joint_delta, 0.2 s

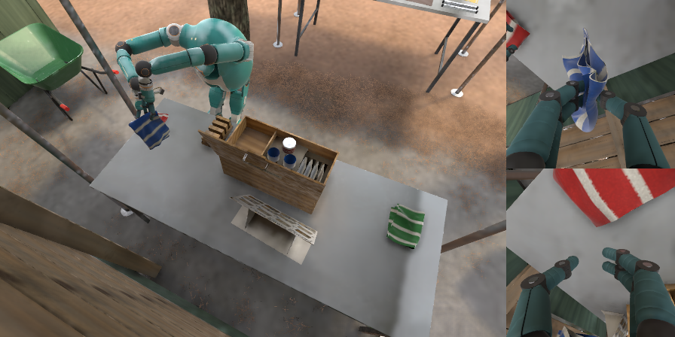R joints 87 70 -65 106 76 -66 -98, 573 -195 139, 35 18 -92, -87 43 -25, 34, tips 0 -26 145, 12 25 147, -12 25 146. L joints 142 26 -109 42 -60 78 103, 673 6 390, 37 -1 -93, 43 89 16, 1, tips 0 11 146, 12 -7 147, -12 -7 146. Torso joints 425. Base. Camera 1235 861 1382, -43 -23 -87, -42 91 -3

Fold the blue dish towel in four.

Rt500499500i500501500m500500500 L496494494476504502563499t500482492i500513494m500511495 B500500500
